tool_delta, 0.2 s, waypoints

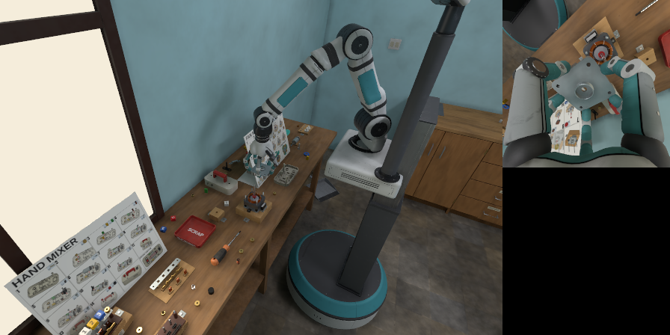R 55 727 966, 0 100 1, -86 0 50, 84, tips 0 -52 147, 46 -16 146, 29 40 146, -29 40 146, -45 -15 147. Base. Camera 958, 1 60 80, 100 -2 0

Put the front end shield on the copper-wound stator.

R536502510500501492485t500507499i491502498m500495499r500493499l510501497 B500500500
